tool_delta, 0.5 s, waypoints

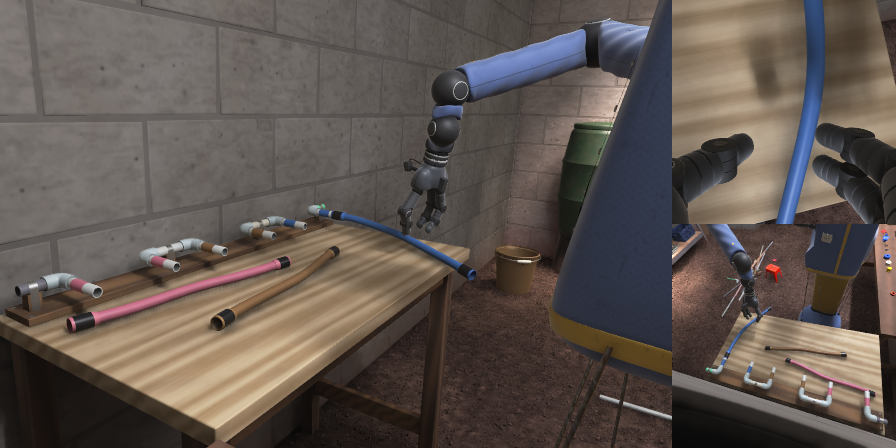R 224 312 1298, -15 97 21, 75 -3 67, 52, tips 0 -38 176, 15 36 178, -15 37 178. Base. Camera 395, 1 24 97, 100 -4 0

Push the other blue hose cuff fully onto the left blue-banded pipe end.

R347506493494451516499t500500500i500500500m500500500 B500500500
